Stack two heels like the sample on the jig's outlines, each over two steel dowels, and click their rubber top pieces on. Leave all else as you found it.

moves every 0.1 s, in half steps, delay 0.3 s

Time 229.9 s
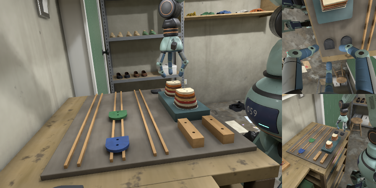C516 R531535442500600500415500553059t500462647i533519646m468519647e581407414

R500544500m495503501
R500532500i502501501
R500520500
R500508500
hold
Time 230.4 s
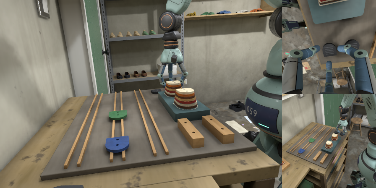C516 R531547442500600500415500553055t500464647i531517646m469518646e573412418

hold
Rt500512500i489494500m510494500
hold
Rt500512500i489494500m510494500
Rt500509500i492496500m510494500
R500502500t500504498i495497497m504497498
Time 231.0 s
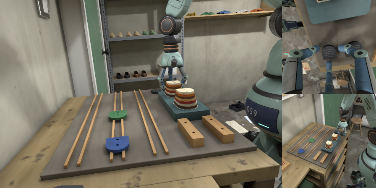C516 R531549442500600500415500553047t500469647i528516647m473516647e572413418

Rt500505497i492495496m507496496
hold
hold
Rt500505498
Rt500504499i494497498m506496498
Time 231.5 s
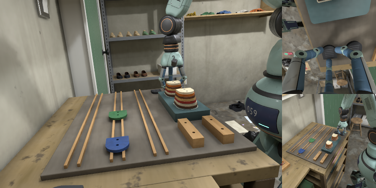C516 R531549442500600500415500553035t500475646i522513646m478513646e572412418

Rt500503499i492496497m507496497
Rt500504499i491495497m508495497
Rt500505498i490495496m509495496
Rt500506498i489494496m511494496
Rt500507498i488494495m512493495
Rt500508497i487493494m513493494
hold
Rt500509496i485492493m515492493
Rt500510496i484491492m516491493
Rt500511496i483490492m517490492
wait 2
R502494499
R502480499
R500452500
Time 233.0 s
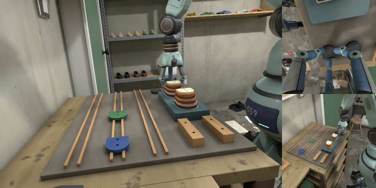C516 R531548442500600500415500553030t500479645i520511646m479512646e573412418

R501426497
R499412489
R498414479
R495440462
R493470444
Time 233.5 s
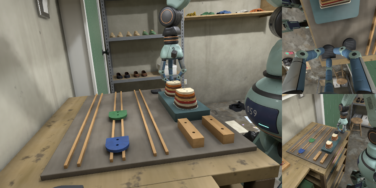C516 R532538442500600500415500553029t500478646i519511646m480512646e580408415

R491492422
R490498405
R488502401
R490508411
R493514439
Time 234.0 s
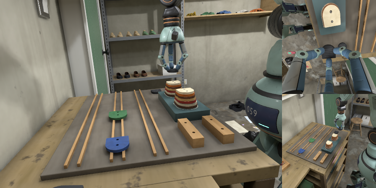C516 R530525426500600500415500553029t500478646i519511646m480512646e591402405

R496518469
R498512487
hold
hold
hold
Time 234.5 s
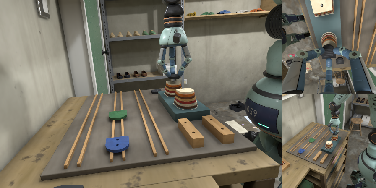C516 R528528409500600500415500553029t500478646i519511646m480512646e589403402

R498502501500496500500
R496506500500490500500
R496508500499490503500
R497508499
R500508500500498500500
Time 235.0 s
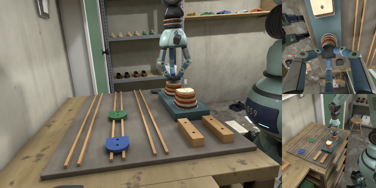C516 R528528409500600500413500550029t500478646i519511646m480512646e588403403

R500508500
R500506500
R500504500
hold
hold
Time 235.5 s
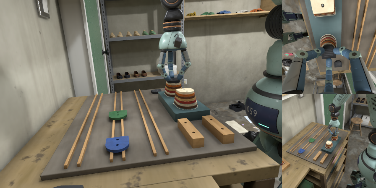C516 R527530409499600500412500548029t500478646i519511646m480512646e587404403

R500506500
R500510500
R500512500
R500516500
R500518500
R500522500
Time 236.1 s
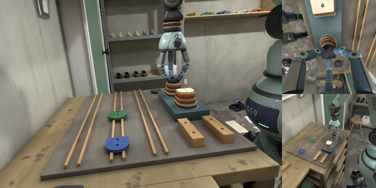C516 R527530409499600499412500548029t500478646i519511646m480512646e587404403

R500524500
R500526500
R500526500
hold
hold
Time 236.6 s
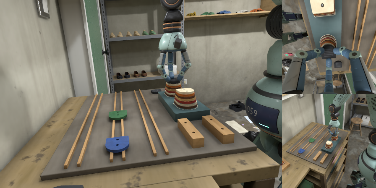C516 R527531409499600499412500548029t500477646i519511645m479511646e586404403

R502520499
R502516499
R500510500
R500504500
R502500499
R502496499
R500494500
hold
